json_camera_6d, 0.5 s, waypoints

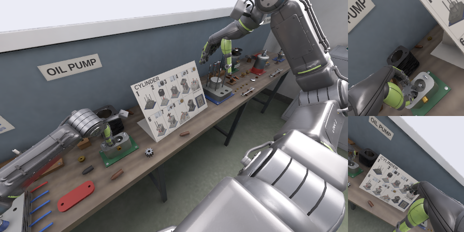R 146 -181 486, 0 73 68, -63 -53 56, 96, tips 15 -12 123, 21 106 124, 4 106 125, -13 107 122, -28 104 102. L -279 95 581, 1 73 68, 48 60 -64, 25, tips 15 -24 124, 24 -64 125, 7 -63 125, -10 -42 56, -22 -42 51. Base. Head -39 43. Camera 572, 0 -73 -69
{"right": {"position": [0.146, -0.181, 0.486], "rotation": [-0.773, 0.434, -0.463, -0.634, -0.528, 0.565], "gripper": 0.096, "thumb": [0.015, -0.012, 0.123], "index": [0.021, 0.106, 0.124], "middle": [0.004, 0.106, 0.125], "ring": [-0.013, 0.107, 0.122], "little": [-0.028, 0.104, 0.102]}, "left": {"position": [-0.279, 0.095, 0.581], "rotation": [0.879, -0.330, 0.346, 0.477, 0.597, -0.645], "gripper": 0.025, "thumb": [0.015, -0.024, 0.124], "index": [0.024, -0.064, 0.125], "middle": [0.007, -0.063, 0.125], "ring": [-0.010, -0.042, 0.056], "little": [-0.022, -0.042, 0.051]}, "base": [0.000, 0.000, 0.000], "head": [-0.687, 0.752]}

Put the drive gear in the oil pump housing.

{"right": {"position": [0.146, -0.181, 0.486], "rotation": [-0.773, 0.434, -0.463, -0.634, -0.528, 0.565], "gripper": 0.096, "thumb": [0.015, -0.012, 0.123], "index": [0.021, 0.106, 0.124], "middle": [0.004, 0.106, 0.125], "ring": [-0.013, 0.107, 0.122], "little": [-0.028, 0.104, 0.102]}, "left": {"position": [-0.279, 0.105, 0.591], "rotation": [0.879, -0.329, 0.346, 0.477, 0.597, -0.645], "gripper": 0.011, "thumb": [0.017, -0.040, 0.120], "index": [0.023, -0.056, 0.123], "middle": [0.006, -0.056, 0.122], "ring": [-0.010, -0.042, 0.056], "little": [-0.021, -0.041, 0.051]}, "base": [0.000, 0.000, 0.001], "head": [-0.687, 0.752]}
